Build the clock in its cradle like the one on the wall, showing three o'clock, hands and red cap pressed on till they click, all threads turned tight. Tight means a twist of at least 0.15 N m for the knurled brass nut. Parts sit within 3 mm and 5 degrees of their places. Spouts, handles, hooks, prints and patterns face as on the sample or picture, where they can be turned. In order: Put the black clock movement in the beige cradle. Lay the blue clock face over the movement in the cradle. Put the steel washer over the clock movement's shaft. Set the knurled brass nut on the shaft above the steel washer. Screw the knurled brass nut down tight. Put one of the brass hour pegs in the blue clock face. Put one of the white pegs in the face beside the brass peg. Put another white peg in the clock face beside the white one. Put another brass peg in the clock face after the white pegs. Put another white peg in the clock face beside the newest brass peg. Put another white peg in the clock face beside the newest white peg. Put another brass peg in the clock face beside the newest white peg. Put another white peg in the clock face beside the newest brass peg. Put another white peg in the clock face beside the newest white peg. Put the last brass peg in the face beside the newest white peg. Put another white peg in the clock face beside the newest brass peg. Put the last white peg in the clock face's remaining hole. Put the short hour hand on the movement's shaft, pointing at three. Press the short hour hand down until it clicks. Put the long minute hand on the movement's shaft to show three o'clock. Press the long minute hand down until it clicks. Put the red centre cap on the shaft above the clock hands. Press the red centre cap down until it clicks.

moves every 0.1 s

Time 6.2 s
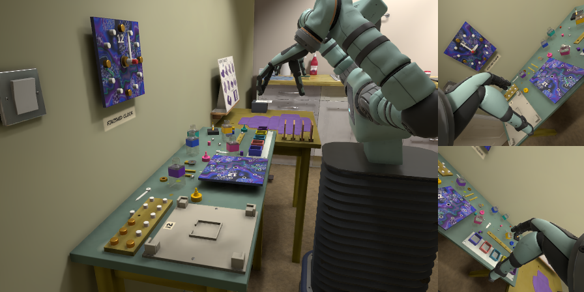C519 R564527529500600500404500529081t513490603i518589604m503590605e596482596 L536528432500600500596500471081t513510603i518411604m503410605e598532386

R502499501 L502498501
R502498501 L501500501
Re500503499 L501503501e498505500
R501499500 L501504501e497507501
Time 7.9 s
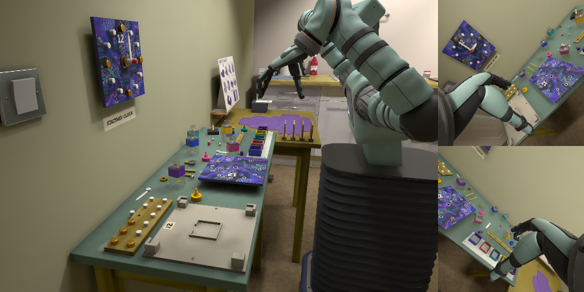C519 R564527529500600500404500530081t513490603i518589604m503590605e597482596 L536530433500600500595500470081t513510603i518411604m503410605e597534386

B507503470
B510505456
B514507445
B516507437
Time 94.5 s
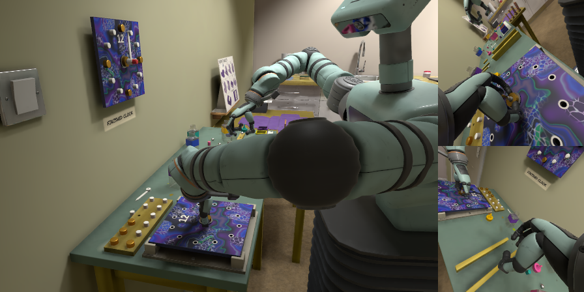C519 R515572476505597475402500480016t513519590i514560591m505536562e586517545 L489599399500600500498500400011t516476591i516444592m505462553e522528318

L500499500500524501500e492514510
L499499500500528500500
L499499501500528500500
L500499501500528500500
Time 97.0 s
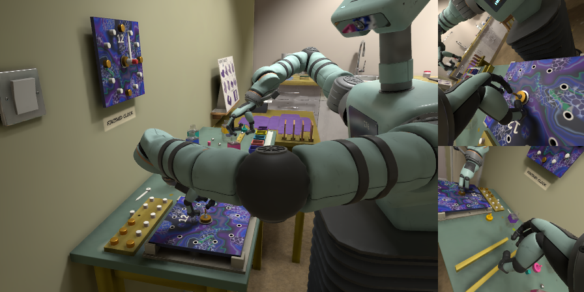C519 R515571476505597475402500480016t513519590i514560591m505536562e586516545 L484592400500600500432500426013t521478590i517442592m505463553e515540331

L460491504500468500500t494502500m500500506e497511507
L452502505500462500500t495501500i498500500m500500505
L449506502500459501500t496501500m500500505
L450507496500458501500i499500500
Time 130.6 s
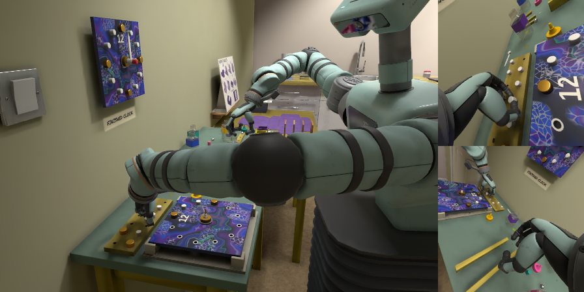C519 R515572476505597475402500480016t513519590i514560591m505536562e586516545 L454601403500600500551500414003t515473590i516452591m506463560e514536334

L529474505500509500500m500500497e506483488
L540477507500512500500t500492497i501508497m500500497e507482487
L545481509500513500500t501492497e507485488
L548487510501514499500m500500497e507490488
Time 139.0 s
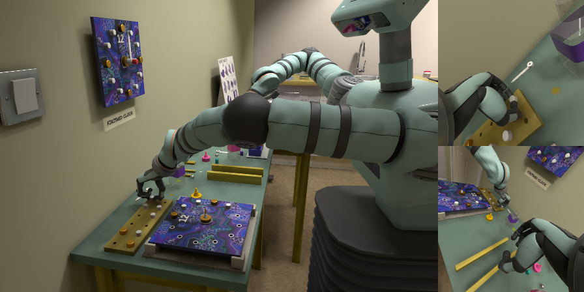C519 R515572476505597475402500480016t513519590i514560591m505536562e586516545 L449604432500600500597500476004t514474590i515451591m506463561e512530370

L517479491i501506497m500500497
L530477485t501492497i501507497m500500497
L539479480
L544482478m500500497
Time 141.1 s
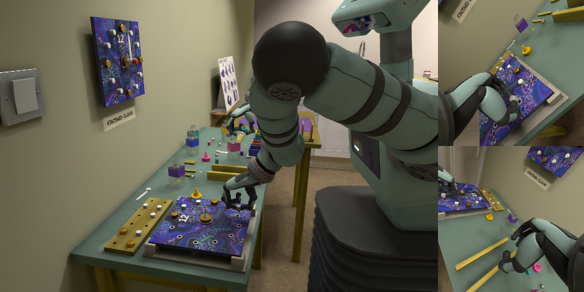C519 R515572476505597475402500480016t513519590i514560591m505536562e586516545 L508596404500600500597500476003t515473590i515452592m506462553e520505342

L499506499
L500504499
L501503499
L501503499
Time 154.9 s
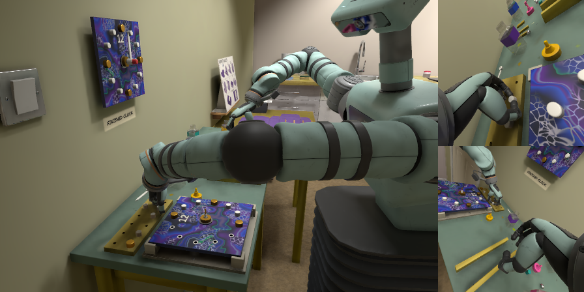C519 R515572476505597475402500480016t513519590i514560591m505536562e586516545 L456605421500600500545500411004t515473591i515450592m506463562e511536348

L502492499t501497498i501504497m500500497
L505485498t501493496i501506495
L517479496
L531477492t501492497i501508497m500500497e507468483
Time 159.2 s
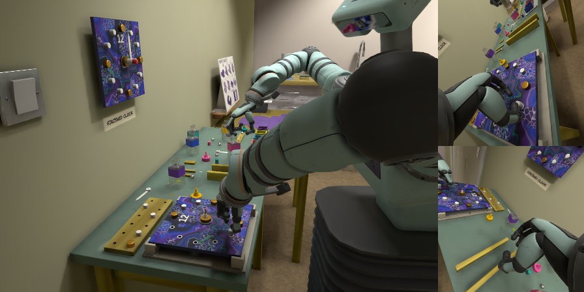C519 R515571475505597475402500480016t513519590i514560591m505536562e586516545 L502596388500600500544500410010t515477590i514446592m506463555e534512309

L499513502m500501506
L501513500m499500505
L502511499t500501502
L501510498
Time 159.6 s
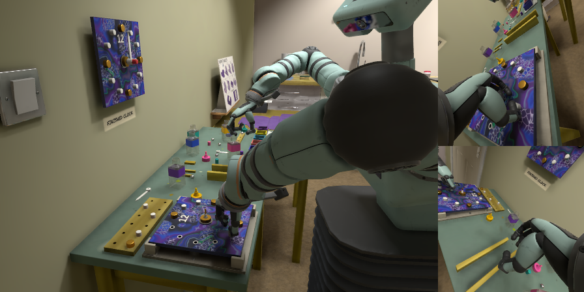C519 R516571475505597475402500480016t513519590i514560591m505536562e586516545 L502599388499600500545500410007t513474586i514445592m505464561e532515310

L499508498500500499500
L499499498t502505507
L499489498t502506507
L499482499t501507507e507485500
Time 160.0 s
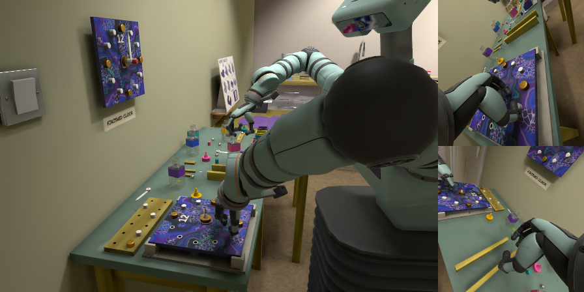C519 R515572476505597475402500480016t513519590i514560591m505536562e586516545 L501597388501600499544499410009t515476590i514444592m505464562e533513310

L499478501t500503502
L487479507501502501500t499499499
L471482515500505500500
L460492520500507500500
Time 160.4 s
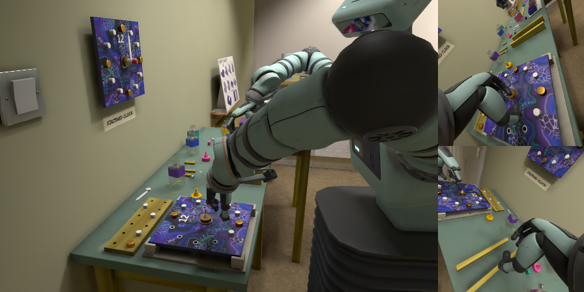C519 R516571475505597475402500480016t513519590i514560591m505536562e586516545 L495589391500600500541500409011t514478591i514444592m505464562e532508314

L456502523500507500500t500499499
L455509523501507500500
L456512522501507501500
L457514522500507501500
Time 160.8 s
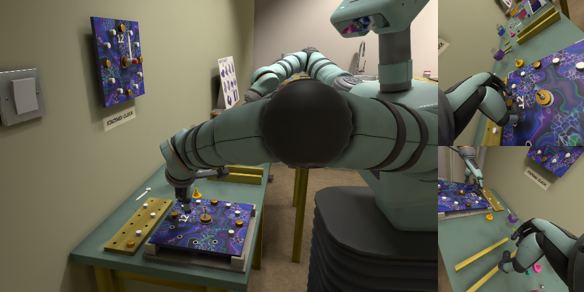C519 R515572476505597475402500480016t513519590i514560591m505536562e586516545 L474592402501600500531500405010t514477591i514444592m505464562e520521325

L457515522500507501500
L459517521501507501500m500499501e481537541
L464520518501505501500e486537541
L479520510500503502500e493533527
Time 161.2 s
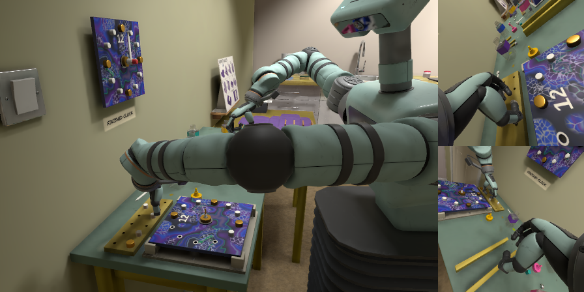C519 R515572476505597475402500480016t513519590i514560591m505536562e586516545 L456600411502600501521500402010t514477590i514444592m505463562e512537342

L494518502e497522512
L500510499e499512504
hold
hold
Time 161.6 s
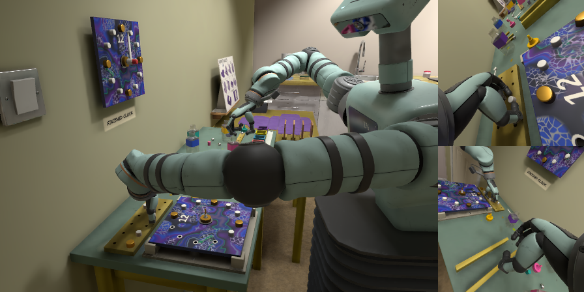C519 R515572476505597475402500480016t513519590i514560591m505536562e586516545 L454605412500600500520500402010t514477590i514444592m505463562e511543344

hold
hold
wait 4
L502498498
hold
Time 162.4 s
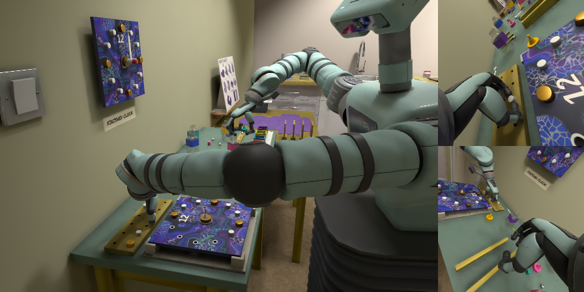C519 R515572476505597475402500480016t513519590i514560591m505536562e586516545 L454605412500600500520500402010t514477590i514444592m505463562e511543344

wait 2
Lt501495500i501506500
hold
Lt500496500
Li501506499
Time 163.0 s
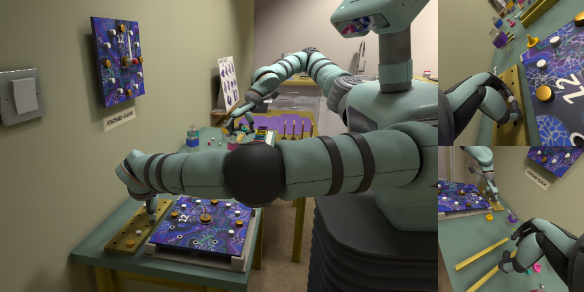C519 R515572476505597475402500480016t513519590i514560591m505536562e586516545 L454605412500600500520500402004t515473591i515449592m505463562e511542343

Lt499503500i500501499
L501497499t500500499i500504498m500500499
L502492499t501496497i501505496m500500497
L504485497t501494497i501507496
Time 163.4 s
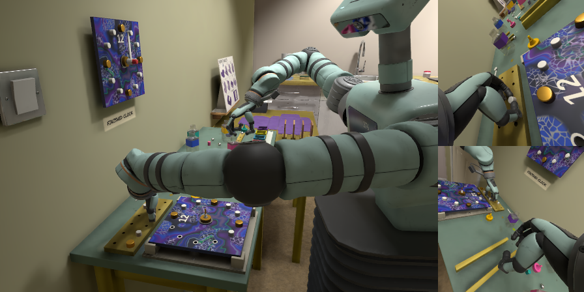C519 R515572476505597475402500480016t513519590i514560591m505536562e586516545 L454604412500600500520500402004t515474590i515451591m505463561e511542343

L513478489m500500497
L523474481t500497499i501505498m500500497
L532476474t500495499i501506498
L536481471t500494498m500500497e517478462
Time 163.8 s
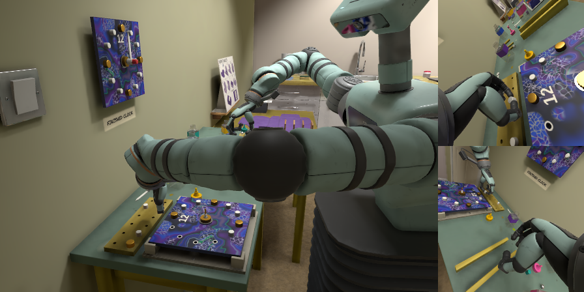C519 R515572476505597475402500480016t513519590i514560591m505536562e586516545 L463595405499600500520500402003t515473590i516452591m505463558e515533330

L538488469t500493497i501507496e520481463
L539494468i502508496m500500498
L540498468m500500498
L540500469t501491496i502509495m500500498
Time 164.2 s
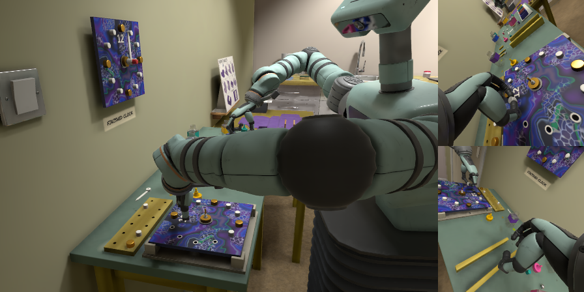C519 R515572476505597475402500480016t513519590i514560591m505536562e586516545 L480592391499600500520501402003t514473590i517452592m505463555e526526313

L538502470m500500498
L535503472
L524506481
L512509491
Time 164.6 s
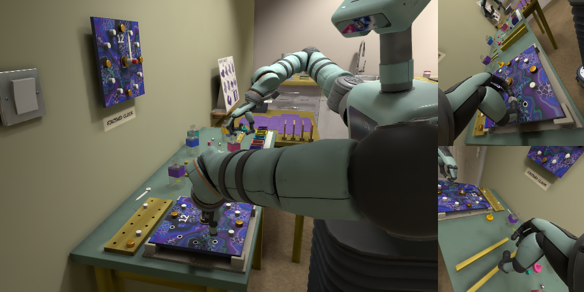C519 R515571475505597475402500480016t513519590i514560591m505536562e586516545 L493593380499600501520501402003t514473590i517452592m505463553e537525302

L505506497t501493498i499508496m500499499
L502501499t501496498i499505497
Lt501496499i500505498m500499500
hold
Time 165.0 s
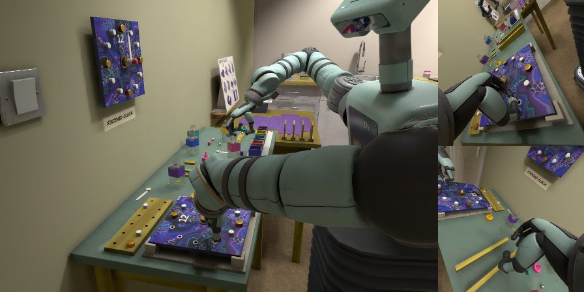C519 R515572476505597475402500480016t513519590i514560591m505536562e586516545 L494595379500600500520500402004t515473590i515452592m505462553e537525301

Lm500500501
hold
hold
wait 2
L501499501
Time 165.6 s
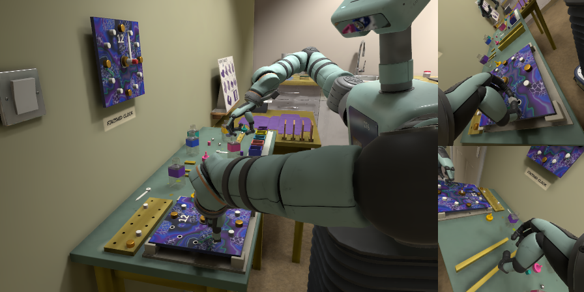C519 R515572475505597475402500480016t513519590i514560591m505536562e586516545 L494595379500600500520500402004t515473591i516453592m505462554e537525301

hold
hold
hold
L500502502e496500503
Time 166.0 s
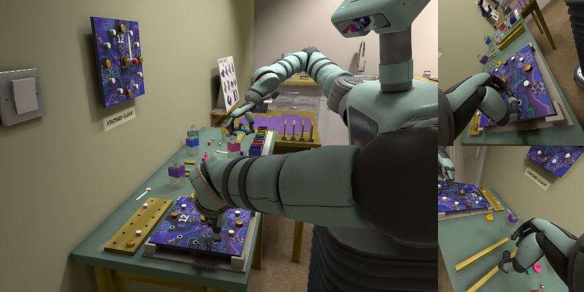C519 R515572475505597475402500480016t513519590i514560591m505536562e586516545 L494596380500600500520500402004t515473591i516453592m505462554e537526301

L500505503e493500507
L500505502e495503504
L501504500e497503502
L501504500
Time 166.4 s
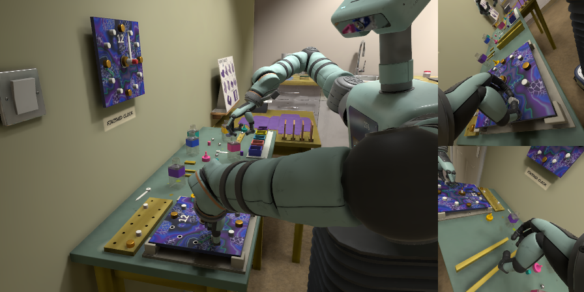C519 R515572475505597475402500480016t513519590i514560591m505536562e586516545 L494598381500600500520500402004t515474591i516453592m505462554e536526303

L501502500500500500500
Lt501495498i501505497
Lt501494498i501506496
Lt501493498
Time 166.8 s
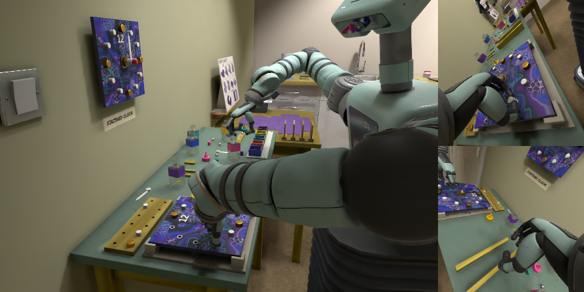C519 R515572476505597475402500480016t513519590i514560591m505536562e586516545 L494599381500600500520500402003t515473590i516453592m505462554e535526303

L501500500i501507496m500500499
Lt501492497i501508495
Lt501491497
hold
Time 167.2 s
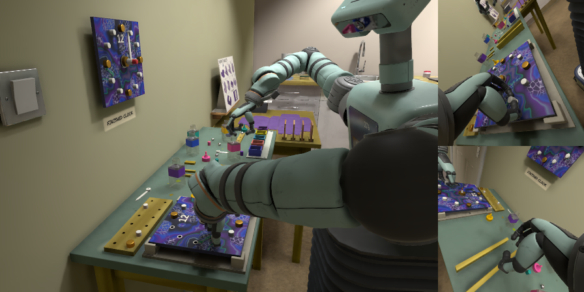C519 R515572475505597475402500480016t513519590i514560591m505536562e586516545 L494599381500600500520500402003t515473590i516453591m505462553e535526303

hold
L501499500t500496499i500504498
Lt500501500i500501500
L501497500i500499500
L501495500t500502500i500498500
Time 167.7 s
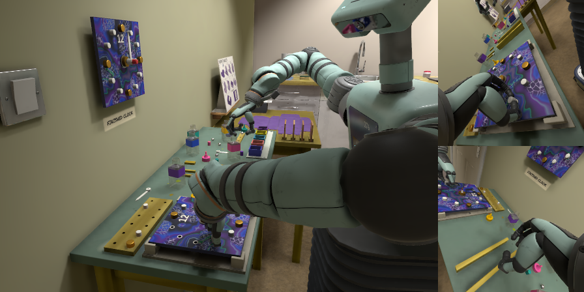C519 R515572476505597475402500480016t513519590i514560591m505536562e586516545 L494599381500600500520500402004t515474590i516452592m505462553e535526303

L501490500t500502500i500497500
L500487501t500503500i500497500
L500492506t499506501i499491500m500501504
L499499511t499504500m500502506
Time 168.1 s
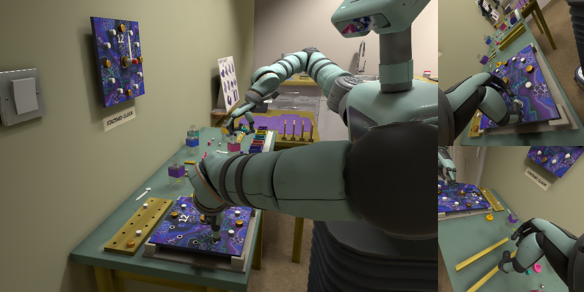C519 R515571475505597475402500480016t513519590i514560591m505536562e586516545 L494595382500600500520500402010t515478591i516448592m505462553e535525303

L499507509t499501500m500501507
L500513503i499498500m500500505
L501514500m500500504
L502512499
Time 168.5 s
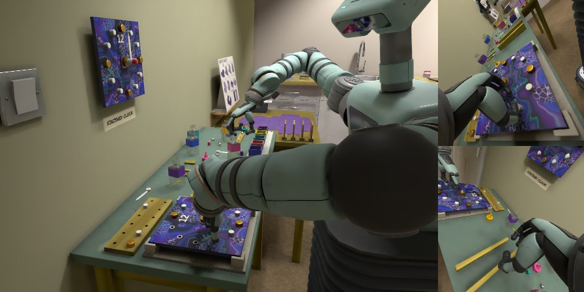C519 R516571476505597475402500480016t513519590i514560591m505536562e586516545 L493598384500600500520500402012t514477588i515442592m505464560e533526305

L501512499t500502503m500500502
L500509499t502504505
L500500499
L499490499t502506507
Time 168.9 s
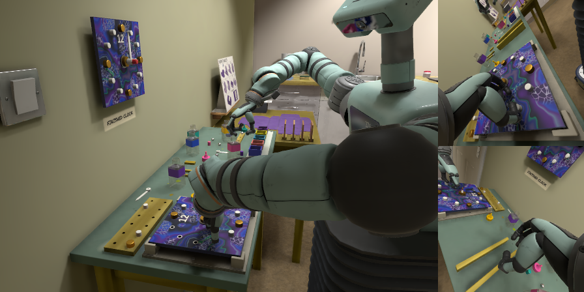C519 R515572476505597475402500480016t513519590i514560591m505536562e586516545 L493598384500600499520499402011t514476588i514442592m505464562e533526305

L495488499501499500500
L489489499501497500500t500502502
L475492500500494500500t500499499e491497510
L460495500500491501500
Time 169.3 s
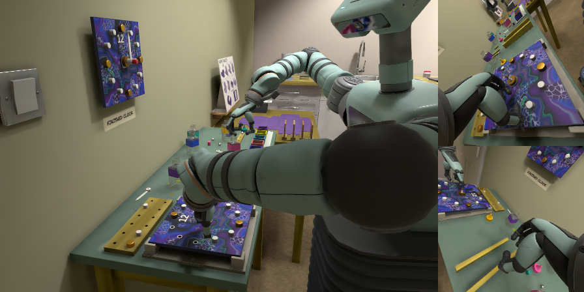C519 R515571475505597475402500480016t513519590i514560591m505536562e586516545 L487595384501600500525500403015t515481592i514442592m505464562e531525307

L451497500500489501500
L449499500500488500500
L449503500500488501500
L450507500500489501500e480514527
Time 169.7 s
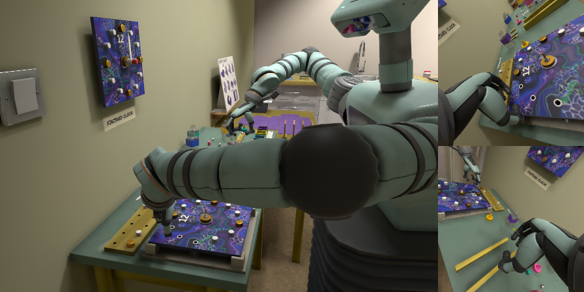C519 R515572476505597475402500480016t513519590i514560591m505536562e586516545 L464595384501600500541500409014t515480591i514442592m505464562e524529315

L454513500500490501500e480516530
L461519500500491501500e483522528
L477520499500494502500
L493517499
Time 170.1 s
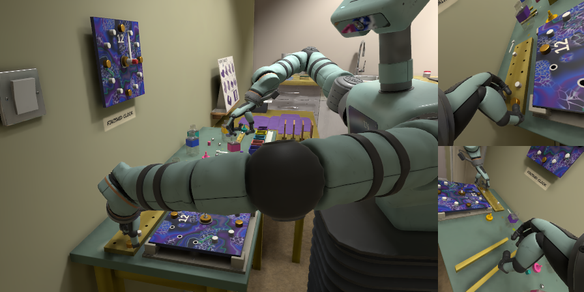C519 R515572476505597475402500480016t513519590i514560591m505536562e586516545 L448603384501600500551500414014t515480591i514442592m505464562e517537326

L500509499500499501500
L501502499
hold
hold
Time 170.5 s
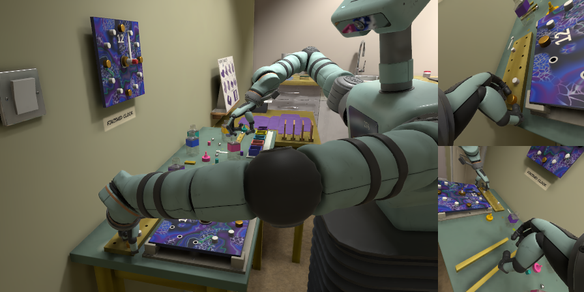C519 R515572476505597475402500480016t513519590i514560591m505536562e586516545 L448605384500600500552500415014t515480591i514442592m505464562e517538326

hold
Lt500495499i500505500
hold
Li501505500
Lt500497500i501505500
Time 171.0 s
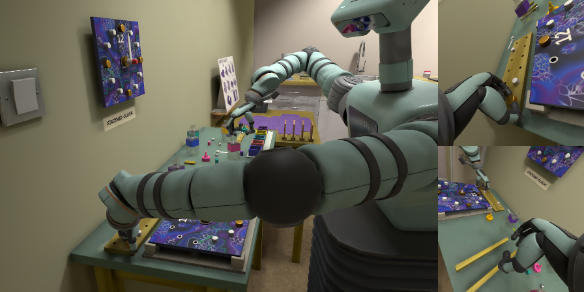C519 R515572476505597475402500480016t513519590i514560591m505536562e586516545 L448605384500600500552500415008t515475590i515447592m505464562e517538326

hold
L501497500t499500499i500503498
L502490499t500496497i501506496m500500497
L506482499t501492496i502509495
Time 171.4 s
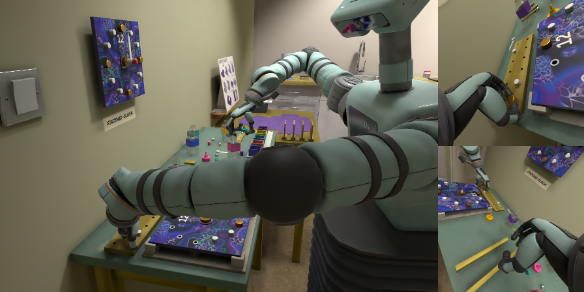C519 R515572476505597475402500480016t513519590i514560591m505536562e586516545 L448603384500600500552500415007t514475590i515449591m505464561e517537326

L522480497i501508496
L540481494t501490496i501509496m500500497
L550484493i501510496e521471473
L554488493m500500497
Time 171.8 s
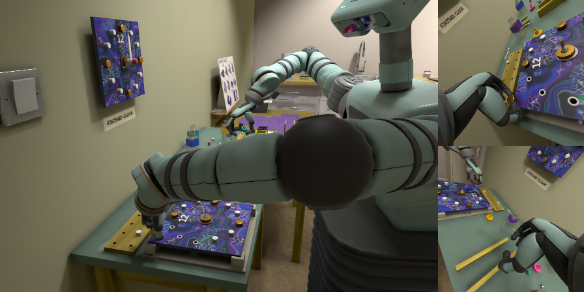C519 R515571475505597475402500480016t513519590i514560591m505536562e586516545 L465596382499600500552501415006t515475590i515449592m505464558e524527316

L554490493i502510495m500500497
L551492493
L536499495
L520505498499500499500m500500498
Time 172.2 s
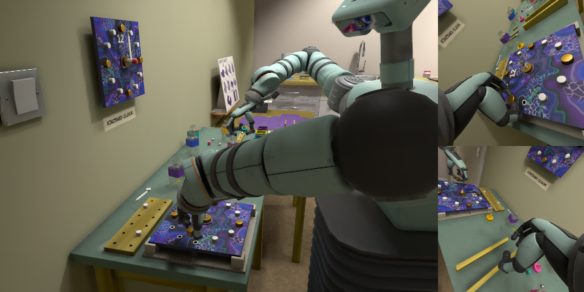C519 R515571475505597475402500480016t513519590i514560591m505536562e586516545 L483595379499600500552501415006t515475590i515449592m505464555e534519306

L509504500
Lt501493497i501507496m500499498
L502499500t501496499i501505498
hold
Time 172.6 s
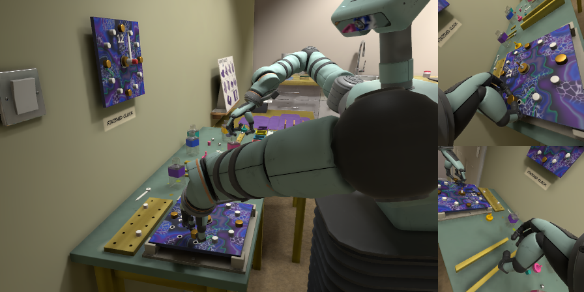C519 R515572476505597475402500480016t513519590i514560591m505536562e586516545 L484596379500600500552500415007t515475590i515449592m505463553e534519306

hold
hold
hold
L501502501t500495498
L501506501
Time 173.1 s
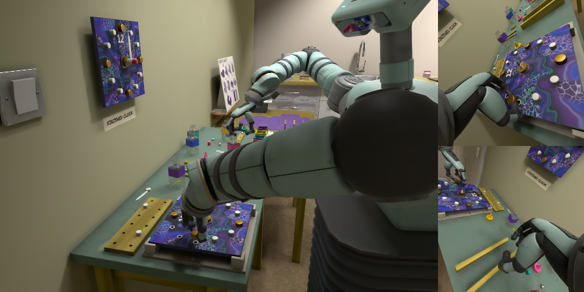C519 R515572476505597475402500480016t513519590i514560591m505536562e586516545 L484596379500600500552500415007t515475591i515449592m505463553e534519306

L501506501i501505497
L502504500i501506497
L502503500t501494498
L501503500
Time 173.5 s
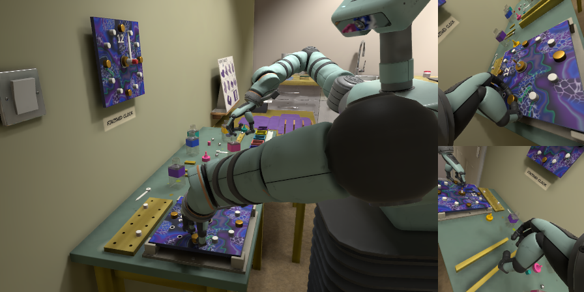C519 R515572476505597475402500480016t513519590i514560591m505536562e586516545 L484599380500600500552500415007t515475590i516449592m505463553e533520307

Lt501493497
Lt501492497i501508496
Lt501491496
Lt501490496i501509495
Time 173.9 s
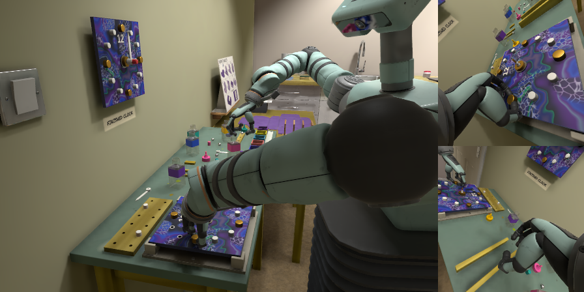C519 R515572476505597475402500480016t513519590i514560591m505536562e586516545 L484599380500600500552500415007t515475590i515449592m505463553e533521307

Li502510495
hold
hold
Lt501495498i500505498
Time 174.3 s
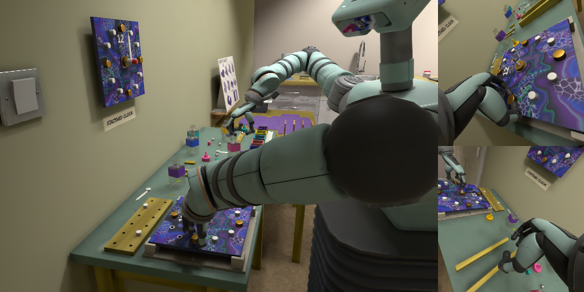C519 R515572475505597475402500480016t513519590i514560591m505536562e586516545 L484599380500600500552500415006t515475590i516449592m505463553e533521307

L501498500t501500500i499500500
L501497500t500501500i499499500
L501495500t500502500i500498500
L501490500t499503500i499498500e501493502
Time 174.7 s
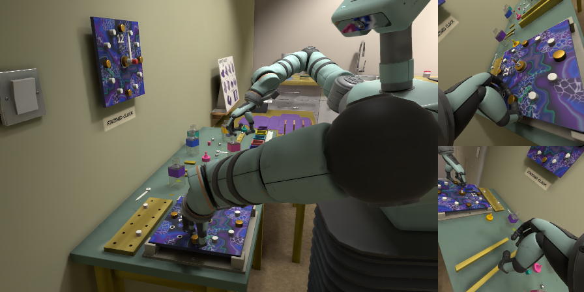C519 R515572476505597475402500480016t513519590i514560591m505536562e586516545 L484599380500600500552500415008t515476591i515448592m505463553e533520307

L501486501e502494500
L498491505i499497499m500500501e497498504
L494499509t500499500m500501505
L495507507m500500505
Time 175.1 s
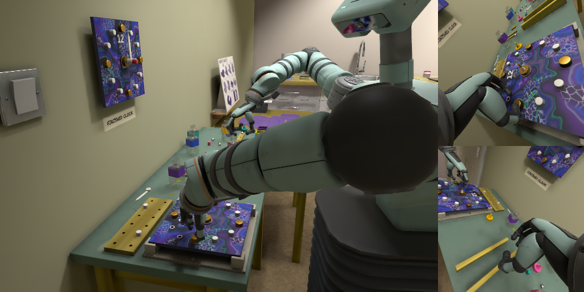C519 R515571475505597475402500480016t513519590i514560591m505536562e586516545 L483596382500600500552499415012t514478590i514445592m505463554e532519309

L499513502m500500505
L502513499m500500505
L502512499
hold
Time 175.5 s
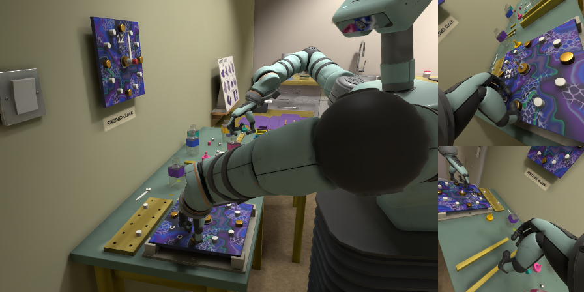C519 R516571475505597475402500480016t513519590i514560591m505536562e586516545 L482599382500600499552500415008t513475586i514444591m505463561e530520310

Lt502502504
L499500499501500500500t502503505i500501500
L499491499t502504506
L495489501501501500500t502504505
